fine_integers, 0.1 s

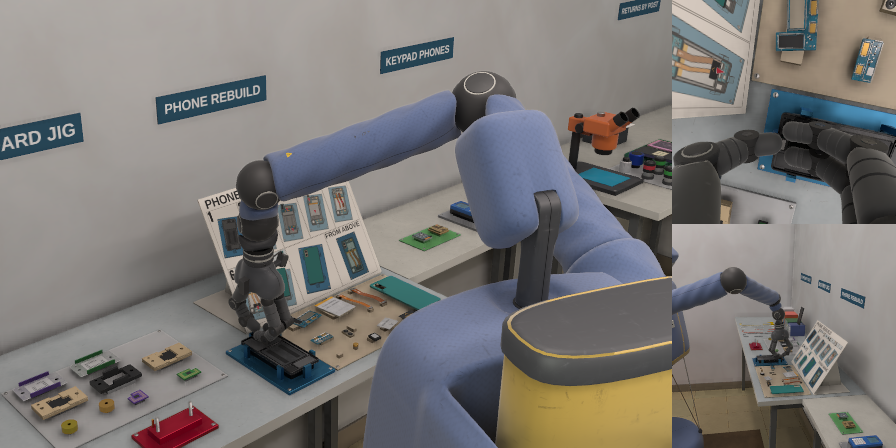R 770 131 32, 11 -2 -99, -86 -49 -9, 1, tips 0 -14 159, 15 8 159, -15 12 161. Base. Camera -699 555 935, 85 -34 -40, -37 -93 1
76972,13118,3219,-26771,15599,-1700,77,0,-1352,15908,1517,794,15896,-1517,1155,16073,0,0,0

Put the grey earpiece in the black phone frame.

76963,13117,3234,-26776,15604,-1703,582,0,-1652,15802,1517,1145,15895,-1517,1510,16074,-4,2,0
